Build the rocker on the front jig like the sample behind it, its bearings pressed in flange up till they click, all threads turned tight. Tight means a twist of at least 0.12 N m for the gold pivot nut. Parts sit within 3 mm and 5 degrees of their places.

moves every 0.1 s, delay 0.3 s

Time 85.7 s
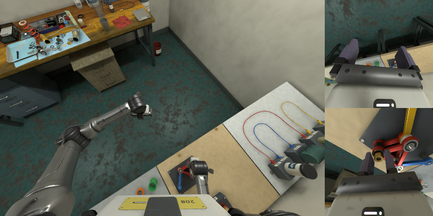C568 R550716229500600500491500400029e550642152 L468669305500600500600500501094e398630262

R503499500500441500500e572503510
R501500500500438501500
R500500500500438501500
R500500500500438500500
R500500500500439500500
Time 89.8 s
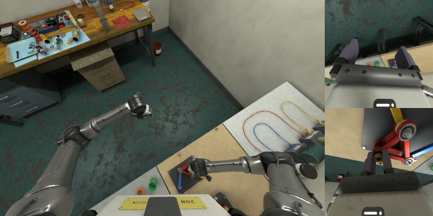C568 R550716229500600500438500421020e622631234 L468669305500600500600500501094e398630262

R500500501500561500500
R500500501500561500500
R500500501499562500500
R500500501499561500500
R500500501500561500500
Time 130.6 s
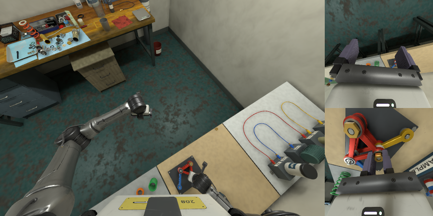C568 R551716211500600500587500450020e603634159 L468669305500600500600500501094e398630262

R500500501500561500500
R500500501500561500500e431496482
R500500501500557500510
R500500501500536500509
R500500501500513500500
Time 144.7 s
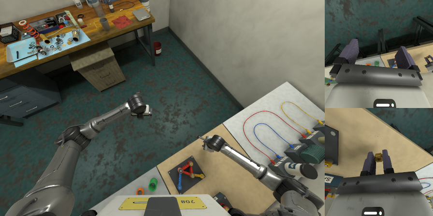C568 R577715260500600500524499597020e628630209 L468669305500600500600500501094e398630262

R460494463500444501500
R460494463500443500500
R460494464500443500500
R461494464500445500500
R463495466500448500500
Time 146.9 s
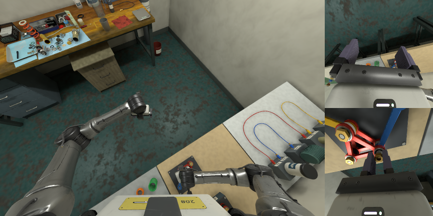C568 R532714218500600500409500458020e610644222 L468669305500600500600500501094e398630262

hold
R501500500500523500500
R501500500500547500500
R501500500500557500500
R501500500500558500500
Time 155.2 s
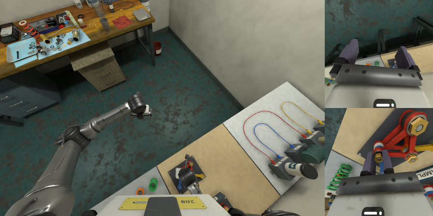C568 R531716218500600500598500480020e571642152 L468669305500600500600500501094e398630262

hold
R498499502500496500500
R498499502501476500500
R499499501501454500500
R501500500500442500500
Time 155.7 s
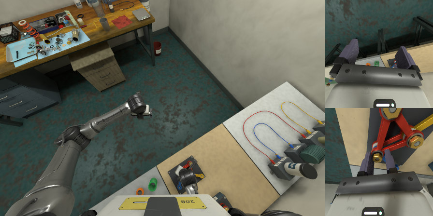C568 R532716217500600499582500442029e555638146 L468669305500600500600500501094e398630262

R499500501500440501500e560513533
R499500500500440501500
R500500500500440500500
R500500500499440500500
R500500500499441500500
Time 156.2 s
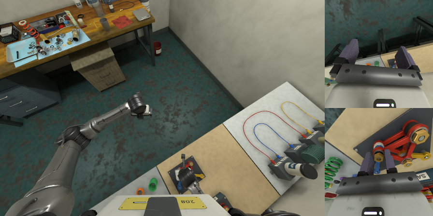C568 R531716218500600501597500526029e577643155 L468669305500600500600500501094e398630262

R500500500500441500500
R500500500500441501500
R499500500500441501500
R500500501500441500500
R500500500500440500500
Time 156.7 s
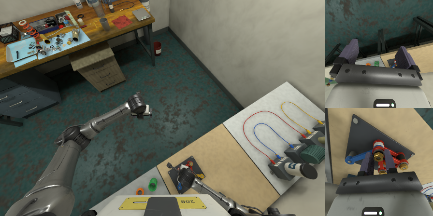C568 R531716218500600500521500598029e598646177 L468669305500600500600500501094e398630262

R500500500500440500500
R500500500500441500500
R499500500499441500500
R500500500499440500500
R500500500500440500500
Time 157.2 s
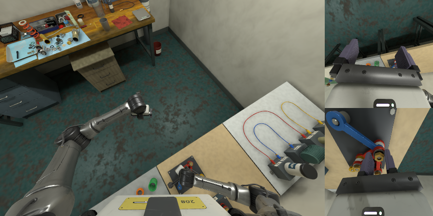C568 R532716218500600501423500564029e608646199 L468669305500600500600500501094e398630262

R500500500500441501500
R499500500500441500500
R499500501500440500500
R499500500499440500500
R500500500499441500500
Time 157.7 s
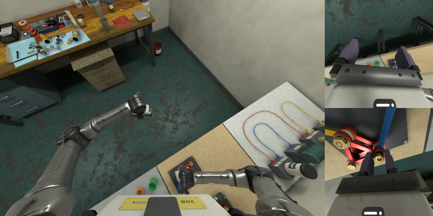C568 R532716218500600500408500461029e609645220 L468669305500600500600500501094e398630262

R501500500500445500486e490493533
R500500500500465500500
R500500500500487500500
hold
hold
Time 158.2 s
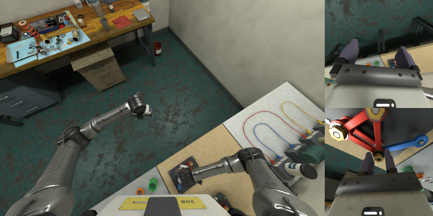C568 R532716218500600500486500401029e605642240 L468669305500600500600500501094e398630262

hold
hold
R500500500500500500492
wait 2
R500500500500524500500
R500500500499548500500
R500500500500559500500
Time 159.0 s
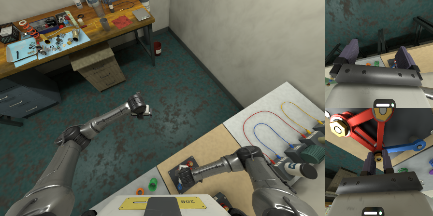C568 R531716218500600500491500400020e604642242 L468669305500600500600500501094e398630262

R500500500500560500500
R500500501500560500500
R500500501500560500500
R500500501500559500500
R500500501500559500500
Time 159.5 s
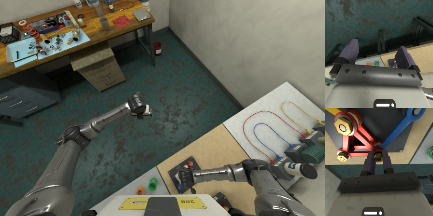C568 R531716217500600500417500444020e608644227 L468669305500600500600500501094e398630262

R500500501500560500500
R501500501500560500500
R501500501500560500500e493502458
R501500501500560500500
R501500501500559500500
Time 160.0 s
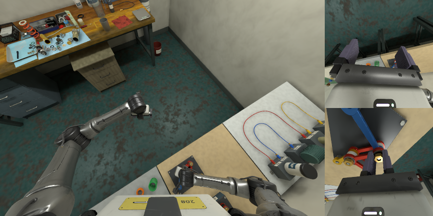C568 R531716217500600500412500548020e609646208 L468669305500600500600500501094e398630262

R501500501500559500500
R501500501500559500500
R501500500500560500500
R501500500500560500500
R501500500499559500500
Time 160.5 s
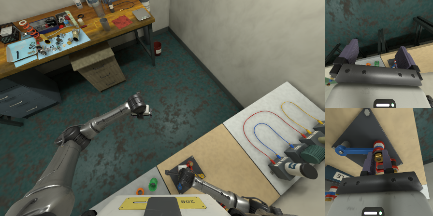C568 R531716218500600500502500600020e603647186 L468669305500600500600500501094e398630262

R501500500500559501500
R501500500500559501500
R501500500500560500500
R501500500499560500500
R501500500499560500500
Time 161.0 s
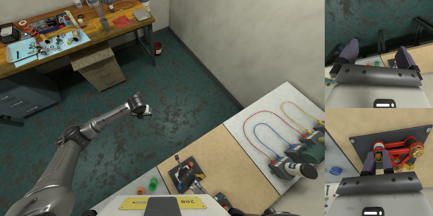C568 R531716218500600500589500545020e587645164 L468669305500600500600500501094e398630262

R501500500500555500510
R501500500500535500509
R500500500499513500500
hold
hold
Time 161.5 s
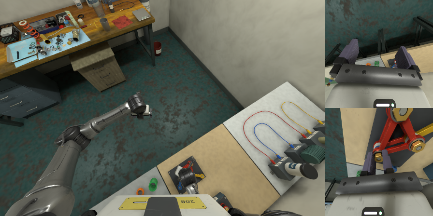C568 R532716218500600500584500446020e559639147 L468669305500600500600500501094e398630262

R498499501
R498499501501496500500
R499499501501476500500
R500500501500453500500
R501500501500442500500
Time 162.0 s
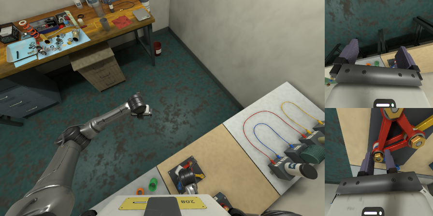C568 R532716218500600500582500442029e555638146 L468669305500600500600500501094e398630262

R500500500500440501500
R499500499500440501500
R500500500500441500500
R500500500500441500500
R500500500499440500500
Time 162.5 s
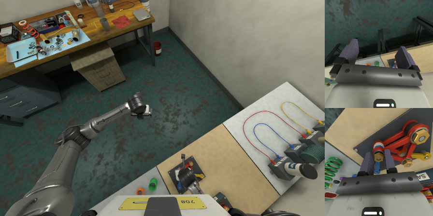C568 R531716218500600500596500527029e577643155 L468669305500600500600500501094e398630262

R500500500500441500500
R500500500500441500500
R500500500500441500500
R500500501500440500500
R500500500499440501500
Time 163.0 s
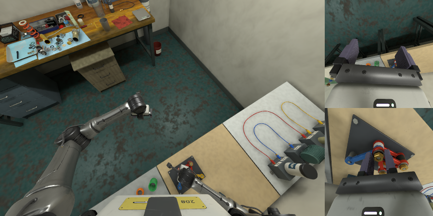C568 R531716218500600501521499598029e598646177 L468669305500600500600500501094e398630262

R500500500499441500500
R500500500500441500500
R499500500500440500500
R500500500500441500500
R500500500500441500500
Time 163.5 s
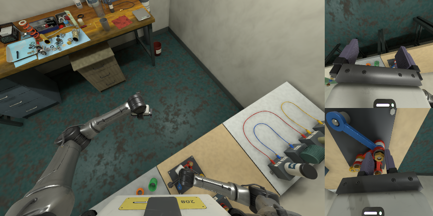C568 R532716218500600500423500564029e608646199 L468669305500600500600500501094e398630262

R500500500500441500500
R500500500499441500500
R499500501499440500500
R499500501500440501500
R500500500500441501500
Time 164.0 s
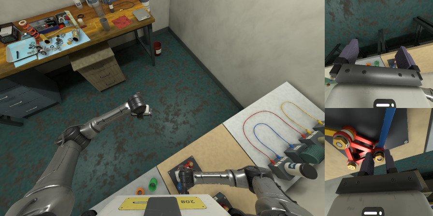C568 R532716217500600501408501462029e609645220 L468669305500600500600500501094e398630262

R501500499500445500486
R500500500500464500500
hold
hold
hold
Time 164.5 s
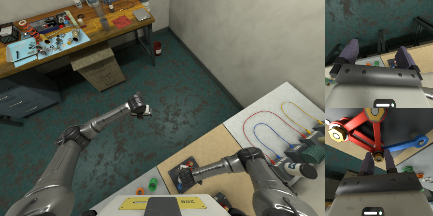C568 R532716218500600501486501401029e605642240 L468669305500600500600500501094e398630262

hold
R500500500500500500492
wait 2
R499500500500524500500
R499500500499549500500
R499500500499560500500
R499500501499560500500e509507458
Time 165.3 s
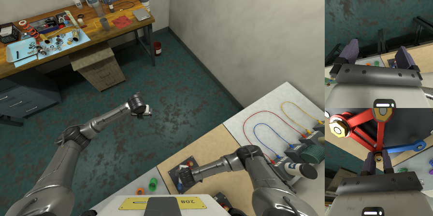C568 R532716218499600500491500400020e604641242 L468669305500600500600500501094e398630262

R499500501500559500500
R500500501500559500500
R500500501500560500500
R500500501500560500500
R500500502500559500500
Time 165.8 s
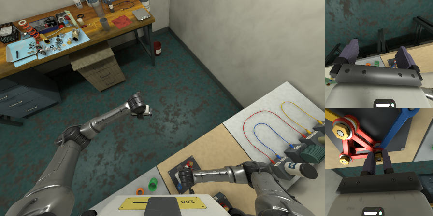C568 R531716217500600500412500453020e609645223 L468669304500600500600500501094e398630262

R501500502500559500500
R501500501499560500500
R501500501499560500500
R501500501500559500500
R502500501500559499500
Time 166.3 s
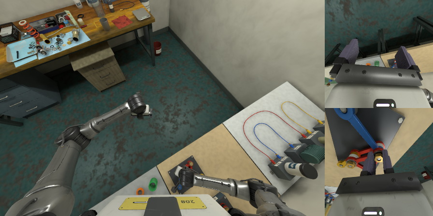C568 R531716217499600500418499557020e608646203 L468669305500600500600500501094e398630262

R502500501499559499500
R502500501499560500500
R502500500499560500500
R502500500499560500500
R502500500499560500500e460494456
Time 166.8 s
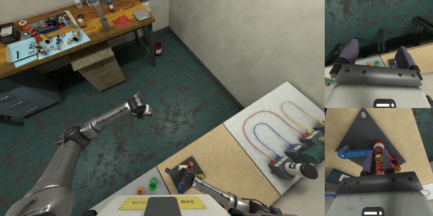C568 R531716218500600500512500599020e601647182 L468669305500600500600500501094e398630262

R501500500499559500500
R501500500499559500500
R501500499499559500500
R501500499499560500500
R501500499499556500510
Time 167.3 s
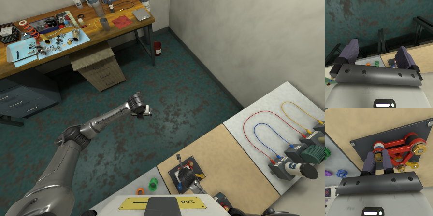C568 R531716218500600500594500534020e583644159 L468669305500600500600500501094e398630262

R500500499499535500509
R500500499500513500500
hold
hold
hold
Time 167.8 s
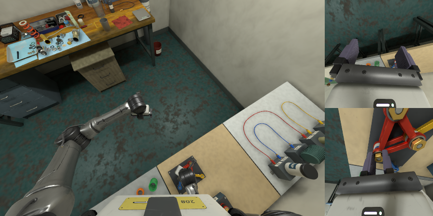C568 R532716218500600500582500443020e556638146 L468669305500600500600500501094e398630262

R499499501500496500500
R499500501500476500500
R499500501500454500500e552512519
R501500501500442500500
R501500500500440500500
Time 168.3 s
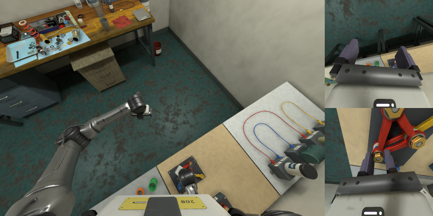C568 R532716217500600500583500444029e556638146 L468669305500600500600500501094e398630262

R499500499499440501500
R500500499499440500500
R501500500500441500500
R500500500500441501500
R499500500500441501500
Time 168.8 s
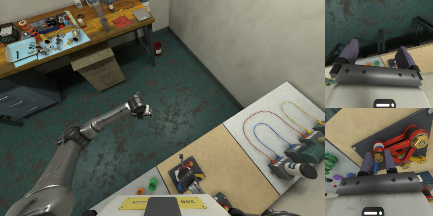C568 R531716218500600500593500537029e583644160 L468669305500600500600500501094e398630262

R500500501500440500500
R500500500500440500500
R500500500500441500500
R500500500500441500500
R500500500499441500500
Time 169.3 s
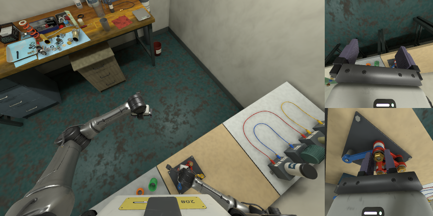C568 R531716218500600500510500599029e601647182 L468669305500600500600500501094e398630262

R500500500499441500500
R499500500500441500500
R500500500500440501500
R500500500500440501500
R500500501500441500500
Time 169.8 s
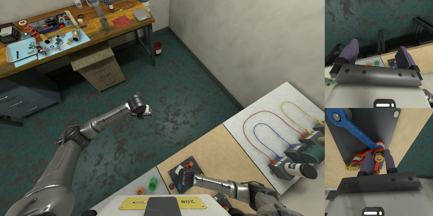C568 R532716218500600500417500556029e608646204 L468669305500600500600500501094e398630262

R499500500500441500500
R499500500500440500500
R500499500500440500500
R500499500500441500500
R500500500499445500486e489494534
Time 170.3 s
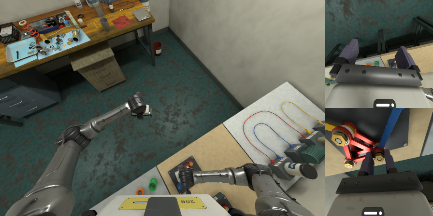C568 R531717218500600500412500452029e609644225 L468669305500600500600500501094e398630262

R500500500499465500500
R500500500500487500500
R500500499500498500500
hold
hold
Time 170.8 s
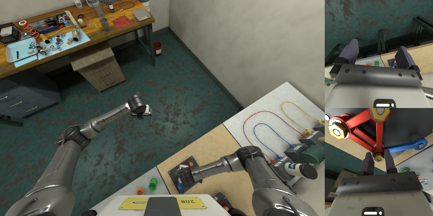C568 R532716218500600500489500401029e604641242 L468669305500600500600500501094e398630262

R500500500500501500492
hold
R500500500500500500500
hold
hold
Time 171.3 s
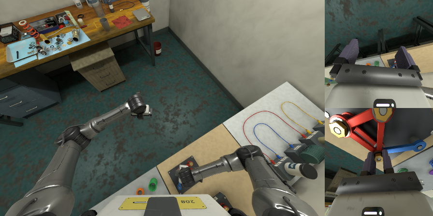C568 R532716218500600500490500400020e604641242 L468669305500600500600500501094e398630262

R499500500500524500500
R499500500500548500500
R499500500500559500500
R499500501500560500500
R499500501500560500500
R500500501500559500500
R500500501500560500500
